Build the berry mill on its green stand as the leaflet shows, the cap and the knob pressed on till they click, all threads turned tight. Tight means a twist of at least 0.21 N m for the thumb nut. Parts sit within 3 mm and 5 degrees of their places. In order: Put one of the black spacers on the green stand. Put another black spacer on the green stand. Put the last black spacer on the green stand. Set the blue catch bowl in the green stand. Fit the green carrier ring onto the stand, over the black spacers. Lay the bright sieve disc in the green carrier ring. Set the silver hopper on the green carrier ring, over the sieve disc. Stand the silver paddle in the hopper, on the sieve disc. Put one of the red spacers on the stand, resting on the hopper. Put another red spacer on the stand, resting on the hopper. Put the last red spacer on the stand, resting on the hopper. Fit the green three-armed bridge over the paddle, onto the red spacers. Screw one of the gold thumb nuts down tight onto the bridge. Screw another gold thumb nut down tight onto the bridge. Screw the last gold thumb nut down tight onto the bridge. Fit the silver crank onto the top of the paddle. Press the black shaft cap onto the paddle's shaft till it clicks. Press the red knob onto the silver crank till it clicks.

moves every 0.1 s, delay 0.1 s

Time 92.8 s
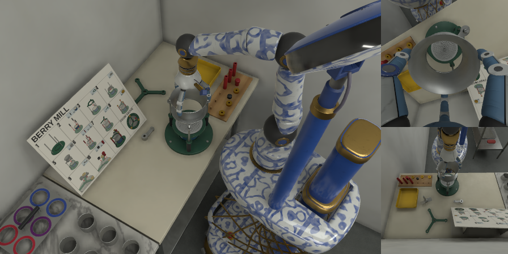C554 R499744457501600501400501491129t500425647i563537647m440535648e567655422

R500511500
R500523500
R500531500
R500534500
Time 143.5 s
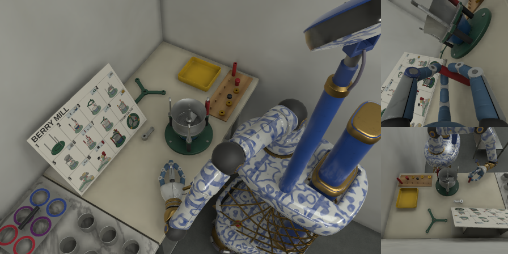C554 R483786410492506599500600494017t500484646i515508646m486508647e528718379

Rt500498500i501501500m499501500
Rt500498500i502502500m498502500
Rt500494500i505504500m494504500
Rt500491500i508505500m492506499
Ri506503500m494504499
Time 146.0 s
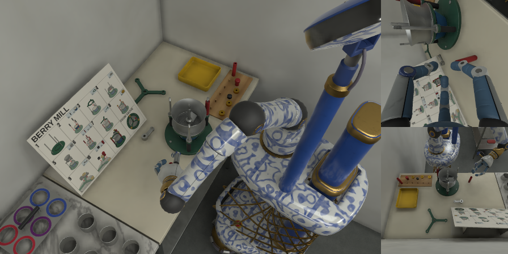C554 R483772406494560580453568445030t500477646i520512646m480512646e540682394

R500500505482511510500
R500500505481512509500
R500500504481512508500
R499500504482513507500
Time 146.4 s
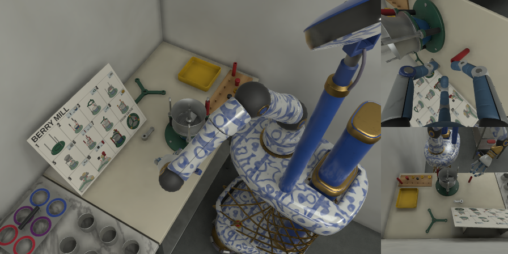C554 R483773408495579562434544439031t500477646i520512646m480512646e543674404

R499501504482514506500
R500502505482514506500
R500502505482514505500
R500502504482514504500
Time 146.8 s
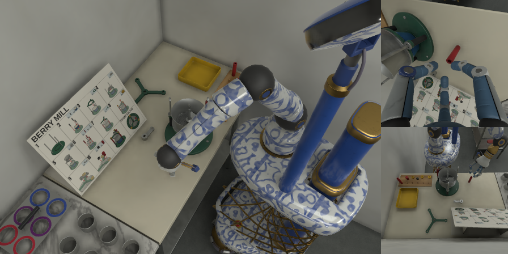C554 R483774409497592540419521446031t500477646i520512646m480512646e546668412

R499503504482515503500
R500503504482515502500
R500503504484514501500
R500503504485513500500
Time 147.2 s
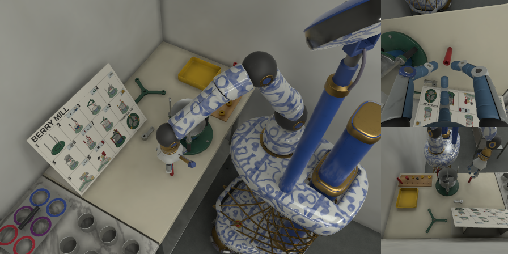C554 R483776410499599513407504464031t500477646i520512646m480512646e547666421

R500502503488510500500
R500502502491508500500
R500501501
hold
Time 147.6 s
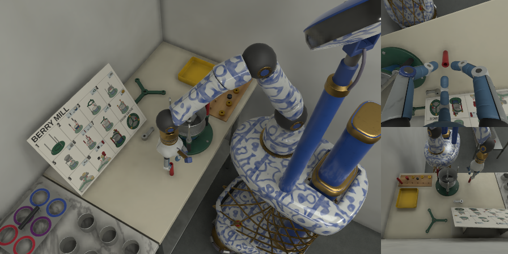C554 R483777410500600501403500475031t500477646i520512646m480512646e547665425

hold
hold
hold
R499508500
R499516499
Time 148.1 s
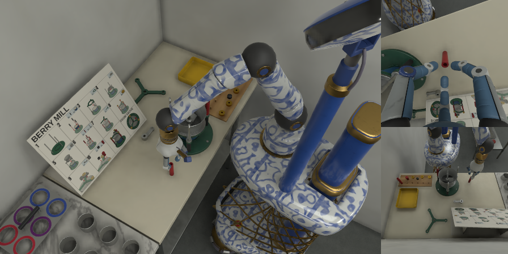C554 R482778410500600500403500475031t500477646i520512646m480512646e546666425

R499519499
R500516499499500500500
R500509500
hold
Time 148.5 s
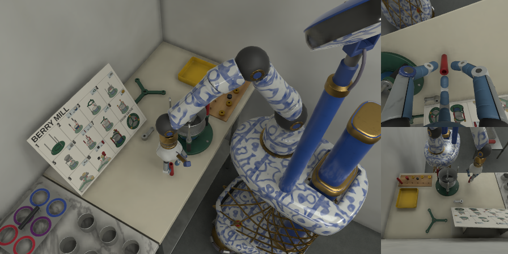C554 R482784410500600500403500475031t500477646i520512646m480512646e542668424

hold
Rt500502500i498499500m501499500
Rt500505500i496498500m503498500
hold
Rt500505500i496498500m503498500
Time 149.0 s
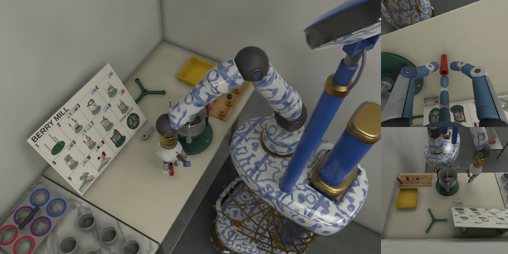C554 R482784410500600500403500475024t500481646i517510646m482511646e543668424

Rt500505500i496498500m503498500
Rt500505500i496498500m503498500
Rt500505500i496497500m503498500
Rt500505500i496497500m503498500
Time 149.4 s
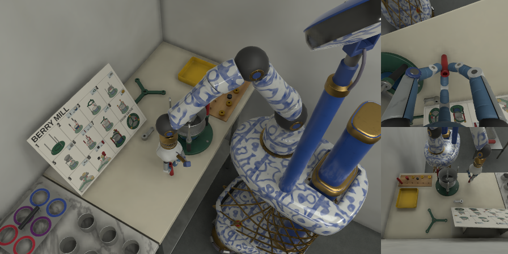C554 R482784410500600500403500475015t500486647i514508647m485509646e543668424

Rt500501499i499499499m501500499
Rt500506497i492495495m508495496
Rt500512493i484491490m516491491
Rt500515491i480489487m520489488
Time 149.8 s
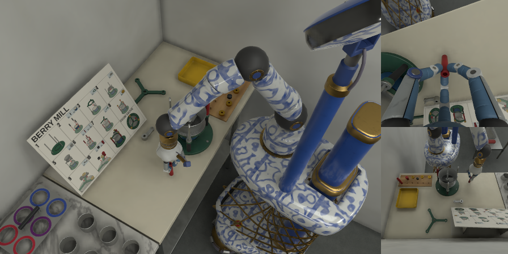C554 R482784410500600500403500475012t500488646i512507646m486508646e543668424

Ri482490488m519489488
hold
Rt500513493
hold
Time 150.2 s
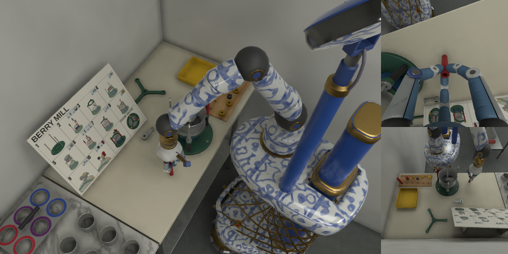C554 R482784410500600500403500475011t500489645i511506645m486508646e543668424

hold
R501489500
R501478502
R505472508500497500500i483491489
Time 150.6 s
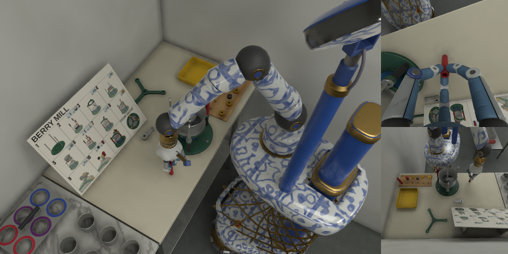C554 R482780410500600500403500475011t500489645i511506645m486508646e545666425

R510472515500495500500
R514465520500494499500
R515458522500493499500
R514452521500494499500
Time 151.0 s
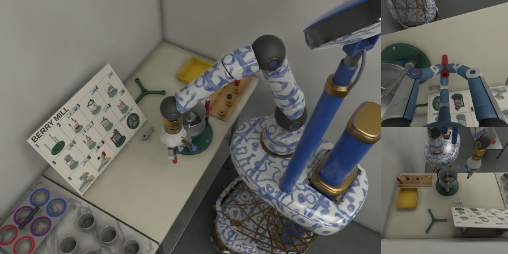C554 R488762419500600499406500465011t500489645i511506645m486508646e557660430

R513450520501495499500
R512449518501495499500i482492490
R512449518500495499500
R513453520500495499500
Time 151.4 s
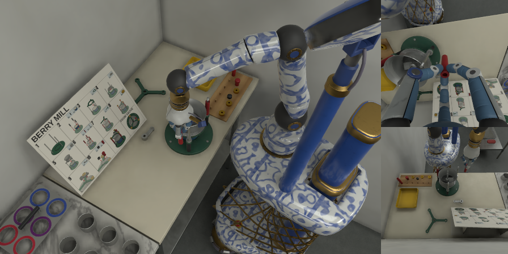C554 R494741427500600499409500458011t500489645i511507646m486508646e571656433

R514461522500494499500
R514475522500493499500
R512488519501494499500
R507496512501496499500
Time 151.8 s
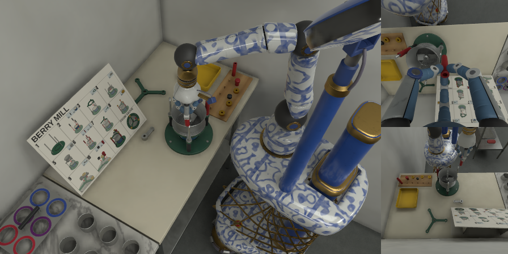C554 R499732434500600499413500451011t500489645i511507646m486508646e579654434

hold
R500500500500500500500
Rm520489487
hold
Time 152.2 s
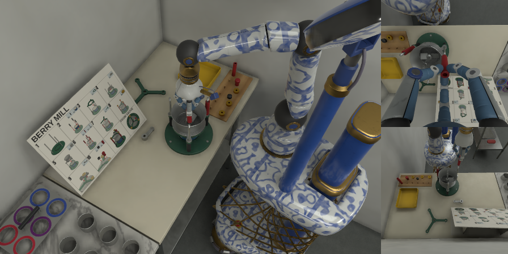C554 R500732435500600500413500450011t500489645i511507646m486508646e580654434

hold
R501503500501500502500
R502507500501500504500
R502507500501500504500
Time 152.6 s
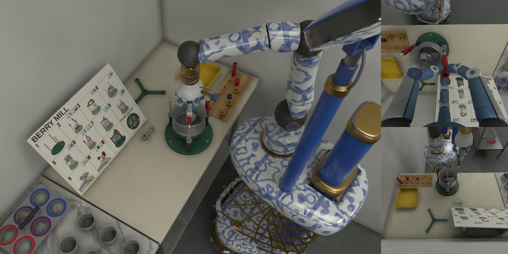C554 R500733435498600500413498450011t500489645i511507646m486508646e582654434

R501506500
R501505500
R500505500
R500506500
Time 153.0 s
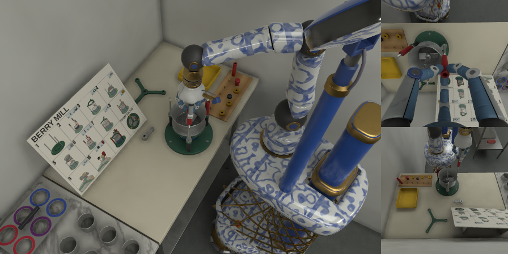C554 R500736435496600501413497450011t500489645i511507646m486508646e582654434

R500506500
R500506501
R500505501
R500503500
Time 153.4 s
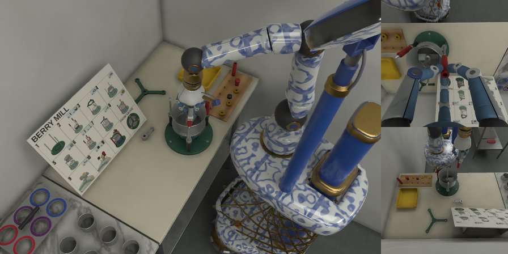C554 R500738435496600501413497450011t500489645i511507646m486508646e582654434

hold
hold
hold
R500505500
R500511500
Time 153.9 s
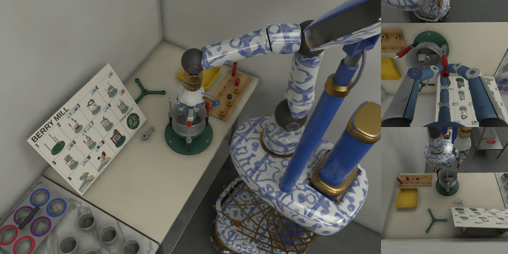C554 R500739435496600501413497450011t500489645i511507646m486508646e581654434

R500514500
R501517501
R501522501t499513493
R500527500
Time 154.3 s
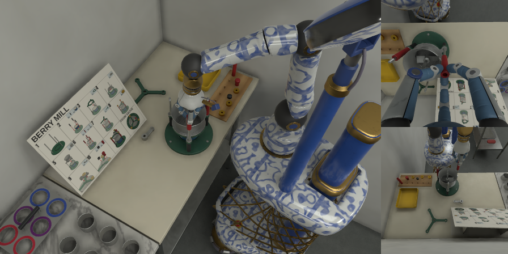C554 R500746435496600501413497450011t500489645i511507646m486508646e579654434

R500529500
R500528500t499512493m521490487
R501522500500500501500t499512493
R501516500t499512493
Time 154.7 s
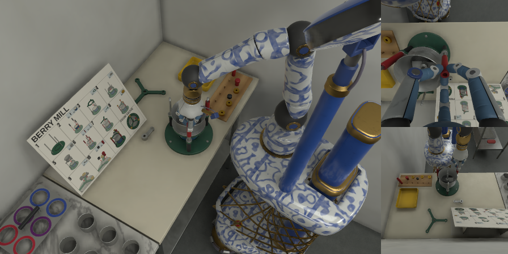C554 R500759435496600501413497450011t500489645i511507646m486508646e574655434

R500511500t499512494i482492489
R500509500t499512494m520489487
R500505501
Rt499513493
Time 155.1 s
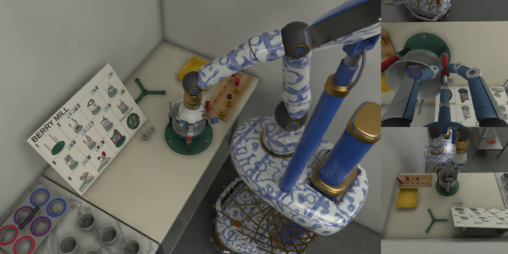C554 R500763435496600501413497450011t500489645i511507646m486508645e572655434

Rt499512493
Rt499512493
Rt499509495i486494492m516492491
Rt500503499i495498498m506497498
Rt500499500i501500500m499500500
R500501500t500499500i501500500m499500500
R500501500t500498500i501501500m499501500
Rt500498500i501501500m499501500
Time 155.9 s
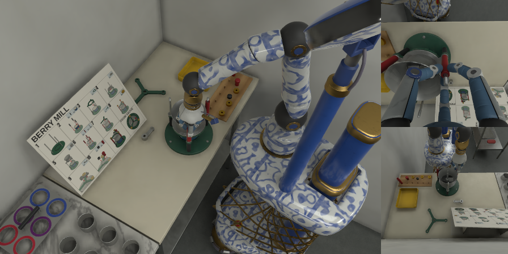C554 R500763435496600501413497450016t500486646i513508646m484509646e572655434

Rt500496500i503502500m497502500
hold
Rt500496500m498501500
Ri502501500m500499500
Rt500497501m501499500
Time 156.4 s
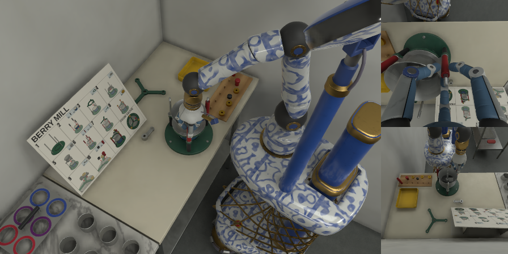C554 R500763435496600501413497450023t500481646i516510646m482510646e572655434

Ri502500500
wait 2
R500489500t500496500i503502500m497502500
R500477500
R501466501
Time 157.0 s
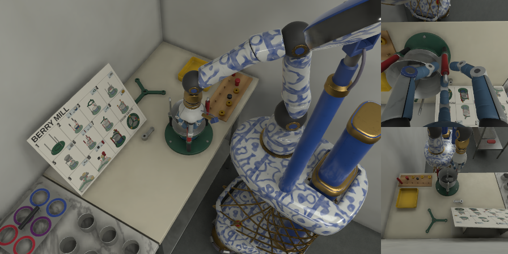C554 R500756435495600501413496450030t500477647i520511646m480511646e574655434

R502460504
R506458513500503499500
R512463525499506499500
R517480537499508499500
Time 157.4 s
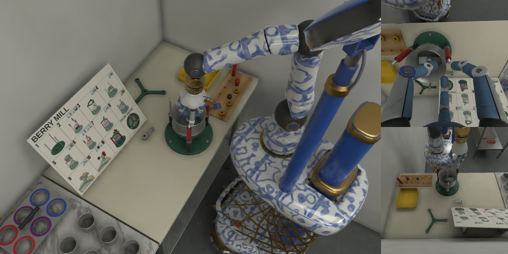C554 R503741441496600501411496454031t500476647i520512646m479512646e584654434

R521498544500509499500
R523510546500510499500
R523514546500510499500
R522515547500510499500
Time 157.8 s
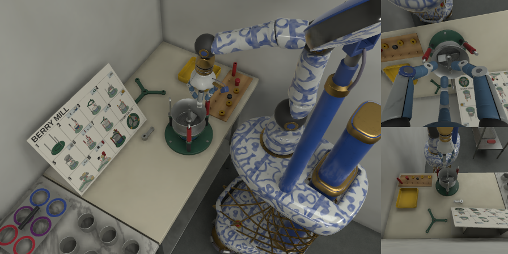C554 R514744462497600500405497468031t500476647i520512646m479512646e588654435

R522515547500510499500
R522515546500510499500
R522515546501510499500
R522515547501510499500
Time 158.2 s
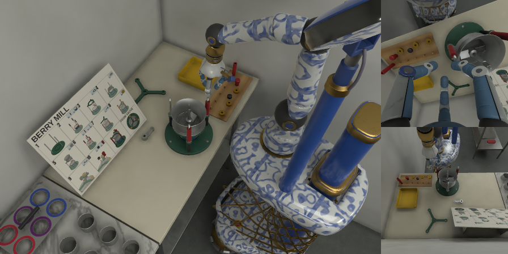C554 R524751482498600500402498482031t500476647i520512646m479512646e586654438

R522515547501510499500
R523515547501510499500
R522515546501510499500
R522515546501510499500
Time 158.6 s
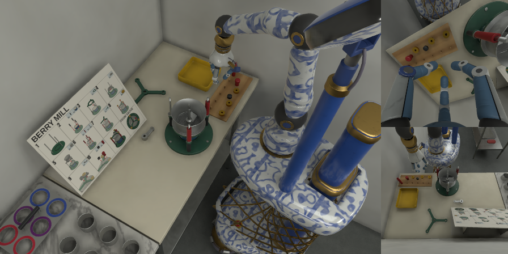C554 R533756499498600499400498495031t500476647i520512646m479512646e579655443

R522515547501510499500e474508518
R522515547501510500500
R522515547501509500500
R523515547501510499500
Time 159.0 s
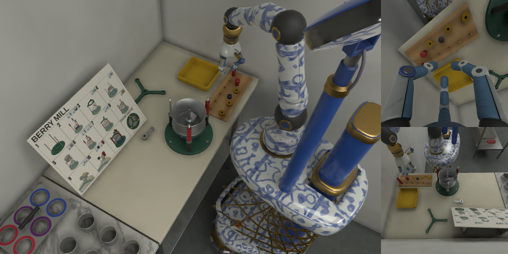C554 R544764521499600499401499511031t500476647i520512646m479512646e568659453

R522515547501510499500
R520514543501509499500
R518514538501508499500
R512516527501505500500
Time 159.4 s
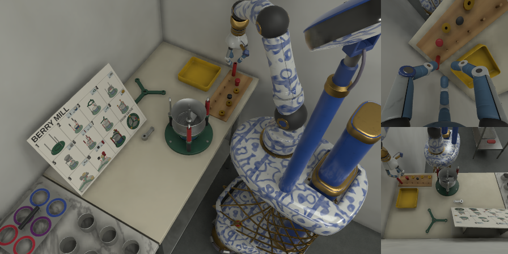C554 R552770538500600499403501523031t500476647i520512646m479512646e561666467

R507517515501503500500
R502512506
hold
hold
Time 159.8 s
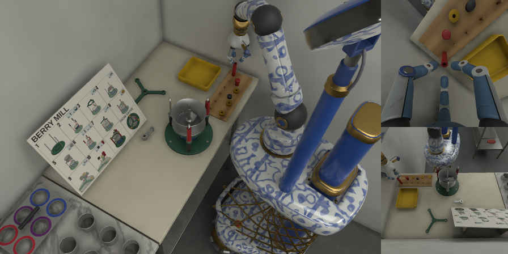C554 R553774541500600500403500525031t500476647i520512646m479512646e559668471

hold
R500508500
R500516500
R500518500
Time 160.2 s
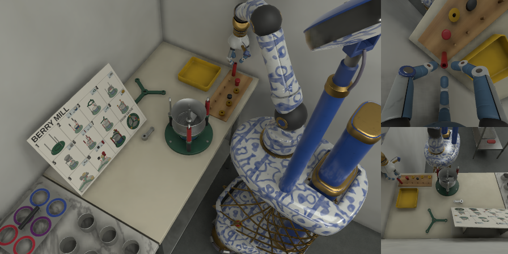C554 R553777541500600500403500525031t500476647i520512646m479512646e559669472

R500515500
R500509500
hold
hold
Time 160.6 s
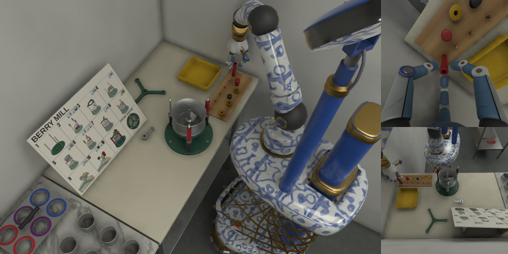C554 R553782541500600500403500525031t500476647i520512646m479512646e558671474

Rt500503500i498499500m502499500
Rt500505500i496498500m504498500
Rt500505500
Rt500505500i496498500m504498500
Rt500505500i496498500m504498500
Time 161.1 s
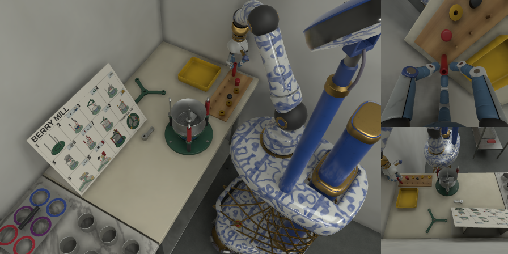C554 R553782541500600500403500525022t500482647i517510646m483510646e558671474

Rt500505500i496498500m504498500
Rt500505500i496498500m504498500
Rt500505500i496497500m504498500
Rt500503498i497498498m503498498
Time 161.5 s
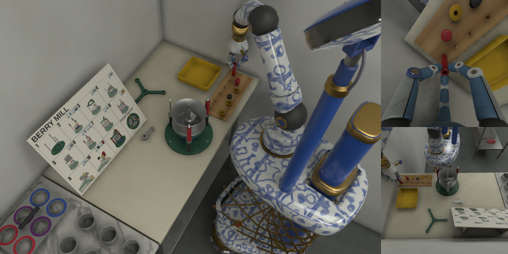C554 R553782541500600500403500525014t500486647i514508647m486508647e558671474

Rt500508495i489493493m511493493
Rt500514492i482489488m518489488
Rt500515491i481489487m519489488
Rt500515492i481489488m518490489
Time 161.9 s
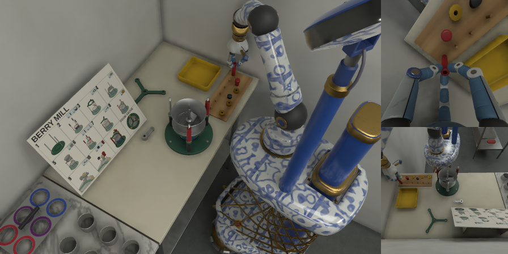C554 R553782541500600500403500525011t500488646i513508646m488506645e558671474

R500500500
Rm518491489
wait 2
R500489500
R499479498500501500500
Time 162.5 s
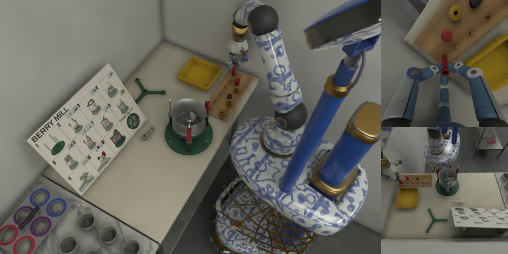C554 R553780541500600500403500525011t500488646i513508646m488507645e558670474

R493477492501505500500
R485480485500510500500e497490479
R475483475500516500500
R469485467499521500500
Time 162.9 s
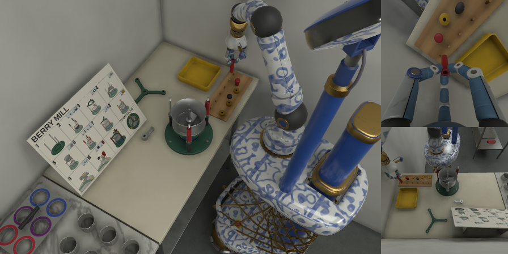C554 R547771534500600501408500538011t500488646i513508646m488507645e558666465

R466483463499521500500
R466480464499519500500
R467477465499517500500
R468475465499516500500
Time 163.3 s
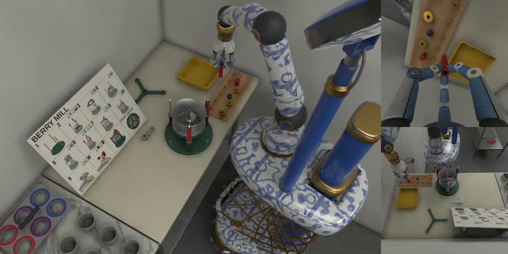C554 R532763519500600501423500563011t500488646i513508646m488507645e559661452

R468473466500514500500i481488488m518492490
R468472467500513500500
R468472467499513500500
R468473467499514500500
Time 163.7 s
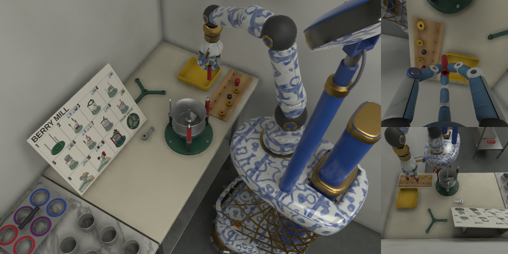C554 R518751505501600501437499578011t500488646i513507646m488507645e564658444

R468472467499513500500
R468472466499513501500e500499488
R467474466499514501500
R466476465499516500500
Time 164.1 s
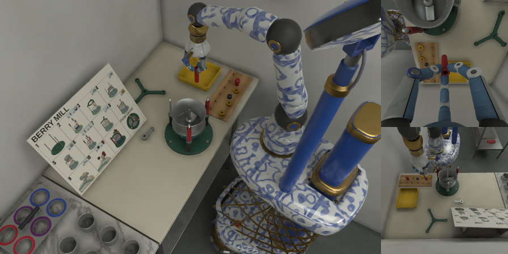C554 R504739490500600501454499589011t500488646i513507646m489507645e565657439

R465480464499518500500
R465484464499519500500
R466488464500520500500
R470493468500520500500
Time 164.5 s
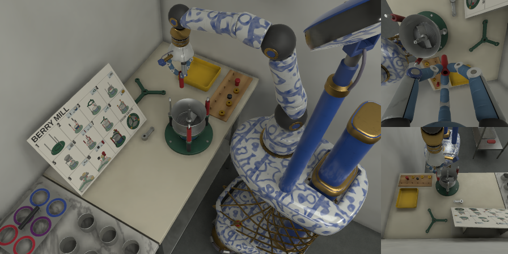C554 R489732475501600501480499598011t500488646i513507646m489507645e559659434

R476497474499517500500
R482498481499512501500i480489487
R490499490500507501500
hold
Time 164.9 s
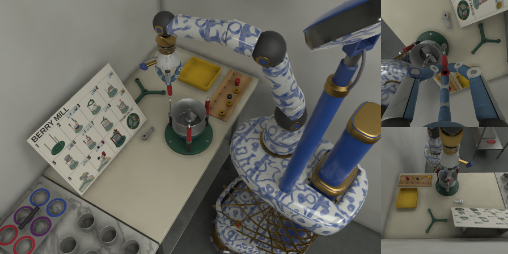C554 R481731467500600501500499600011t500488646i513507646m489507645e554661431

hold
hold
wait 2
R501500501
hold
